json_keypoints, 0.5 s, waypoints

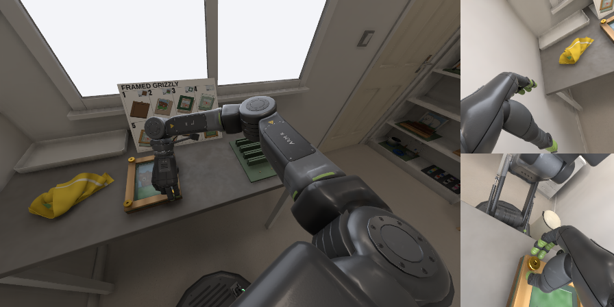R 448 -88 48, 0 1 -100, -91 41 0, 31, tips 15 24 124, 24 70 126, 6 70 126, -10 41 66, -21 40 59. L 298 408 348, 0 0 -100, -100 0 0, 96, tips 15 12 123, 21 -106 124, 4 -106 125, -13 -107 122, -28 -104 102. Base. Head -36 40. Camera 109 -48 541, 55 -45 -71, -59 -81 6
{"right": {"points": [447.7, -89.2, 167.7, 470.9, -98.3, 47.6, 424.7, -77.7, 47.8], "thumb": [14.8, 24.2, 124.3], "index": [23.6, 69.9, 125.7], "middle": [6.2, 69.7, 125.6], "ring": [-9.9, 40.5, 66.3], "little": [-21.0, 39.5, 59.0]}, "left": {"points": [298.5, 407.8, 468.0, 240.4, 407.7, 348.0, 356.4, 407.7, 347.9], "thumb": [15.0, 12.0, 123.1], "index": [21.1, -105.6, 124.2], "middle": [4.0, -106.2, 125.3], "ring": [-12.6, -106.9, 121.5], "little": [-28.2, -104.4, 102.2]}, "base": [0.0, 0.0, 0.000], "head": [-0.630, 0.707]}

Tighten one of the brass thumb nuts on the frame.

{"right": {"points": [447.7, -88.3, 167.5, 466.1, -70.7, 47.6, 429.3, -105.6, 47.5], "thumb": [14.9, 24.0, 124.3], "index": [24.0, 70.6, 125.7], "middle": [6.1, 69.7, 125.6], "ring": [-9.9, 40.6, 66.0], "little": [-21.0, 39.1, 59.4]}, "left": {"points": [298.4, 407.8, 467.9, 240.4, 407.7, 347.9, 356.4, 407.7, 347.9]}, "base": [0.0, 0.1, 0.000]}
